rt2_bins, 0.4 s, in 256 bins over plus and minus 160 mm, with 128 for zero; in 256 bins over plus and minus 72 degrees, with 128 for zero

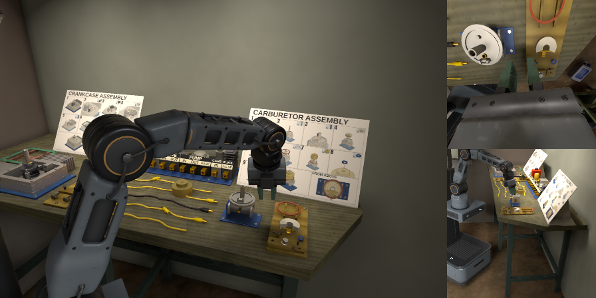R 558 45 124, 23 15 -96, 77 -63 9, 22. Base. Camera 92 -457 514, 50 78 -37, 85 -53 2

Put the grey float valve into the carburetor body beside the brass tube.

0 134 103 115 121 132 155 196 128 128 128
